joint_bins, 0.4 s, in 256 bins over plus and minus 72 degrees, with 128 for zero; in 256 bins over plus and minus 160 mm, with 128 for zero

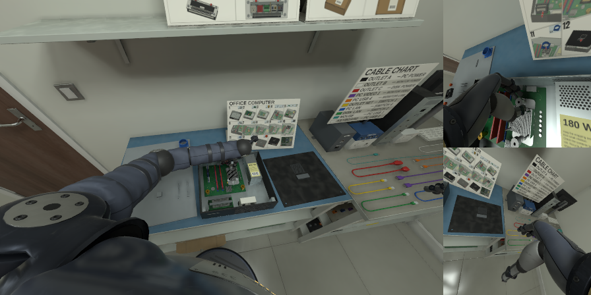R joints 83 101 -73 129 -101 64 -149, 410 -410 373, 0 0 -100, 100 0 0, 96, tips 15 -12 123, 21 106 124, 4 106 125, -13 107 122, -28 104 102. L joints 48 21 -70 80 27 -97 117, 553 144 66, -7 -16 -98, -43 -89 17, 20, tips 17 -28 124, 24 -63 125, 7 -64 125, -10 -43 56, -22 -42 51. Torso joints 818. Base. Camera 123 28 726, 60 24 -76, 37 -93 0

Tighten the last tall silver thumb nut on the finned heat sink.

128 128 128 128 127 128 128 255 128 128 128 128 128 128 128 128 128 128 128 128 128 128 128 126 119 139 114 129 115 158 53 128 128 128 128 128 128 128 128 128 128 128 128 128 128 128 129 128 128 128
